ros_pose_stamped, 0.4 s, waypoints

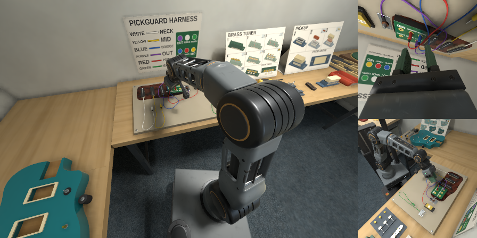R 549 222 99, 54 16 -83, -64 72 -28, 34. Base. Camera 15 170 493, 61 3 -79, 4 -100 0
pose: {position: {x: 0.5492, y: 0.2224, z: 0.0995}, orientation: {x: -0.372, y: 0.881, z: -0.033, w: 0.291}}
gripper: {position: 0.0336}
base: {forward: 0.0000, left: 0.0000, turn_left: 0.000}

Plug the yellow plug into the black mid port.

pose: {position: {x: 0.5239, y: 0.2376, z: 0.1045}, orientation: {x: -0.616, y: 0.699, z: -0.221, w: 0.288}}
base: {forward: 0.0001, left: 0.0000, turn_left: 0.000}
